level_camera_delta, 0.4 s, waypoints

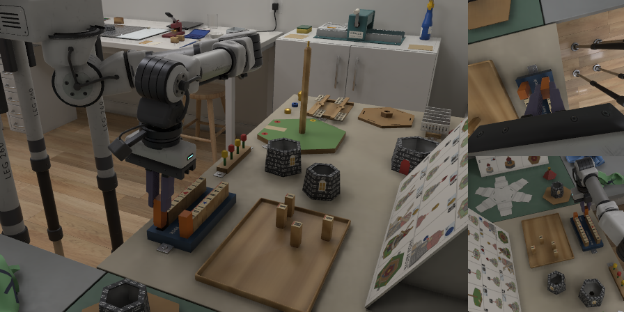R -130 416 678, -9 100 3, -90 -9 43, 15. Camera 495, 0 43 90, 100 0 0

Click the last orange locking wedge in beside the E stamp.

R506506499503500504485
